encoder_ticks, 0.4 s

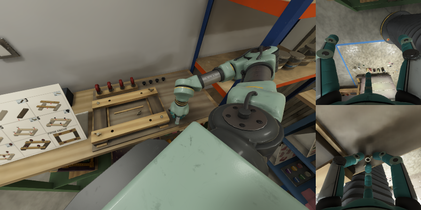R joints 71 83 -103 139 -141 85 29, 260 -366 27, 0 0 -100, -99 -11 0, 26, tips 0 -21 147, 18 10 146, -18 10 147. L joints -10 121 12 122 -89 88 -82, 347 395 282, 0 0 -100, 0 -100 0, 142, tips 0 82 147, 71 -41 147, -71 -41 147. Torso joints 430. Base. Head -42 52. Camera 79 -51 598, 45 -42 -79, -68 -74 0
2855,2997,878,3628,443,3016,2378,26,0,-21,147,18,10,146,-18,10,147,1929,3429,2184,3431,1035,3053,1116,142,0,82,147,71,-41,147,-71,-41,147,430,0,0,2048,1565,2640

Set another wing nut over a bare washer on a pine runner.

2852,2997,877,3627,440,3013,2379,16,0,-16,147,14,8,146,-13,8,147,1928,3429,2185,3431,1035,3053,1117,142,0,82,147,71,-41,147,-71,-41,147,430,0,0,2048,1565,2640
